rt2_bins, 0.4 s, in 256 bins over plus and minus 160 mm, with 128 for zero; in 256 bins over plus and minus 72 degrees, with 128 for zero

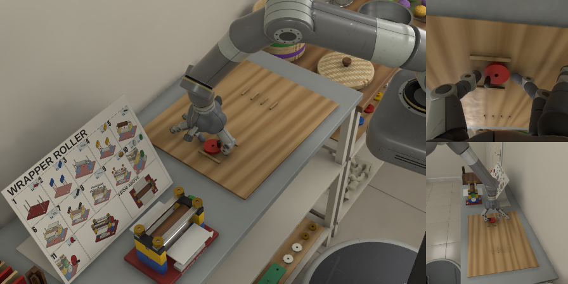R 605 103 32, -3 -19 -98, 99 -16 0, 66, tips 0 -46 176, 30 125 157, 0 43 178, -30 125 157. Base. Camera -48 1265 1397, 34 -61 -71, -88 -47 -2

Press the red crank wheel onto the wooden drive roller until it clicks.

0 128 128 128 128 128 128 197 128 137 127 128 123 133 128 113 125 128 122 133 128 128 128
